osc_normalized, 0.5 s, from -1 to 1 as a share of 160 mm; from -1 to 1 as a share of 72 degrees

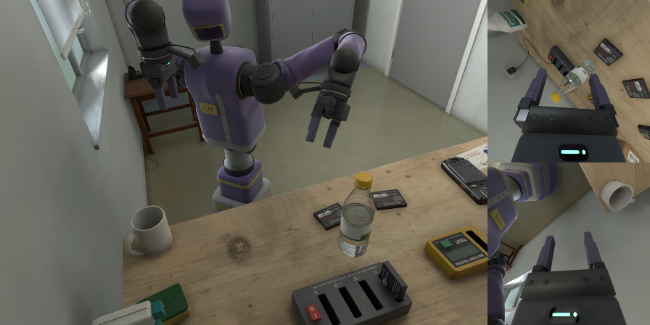R 324 50 316, 0 0 -100, 98 22 0, 46. L 226 380 217, 63 -7 -77, -73 29 -62, 68. Camera 828 558 648, -66 -43 -61, -48 87 -10

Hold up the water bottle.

[-0.001, -0.005, 0.002, 0.000, 0.001, -0.004, -0.35, 0.007, 0.248, -0.218, -0.545, -0.098, 0.510, -1.00]
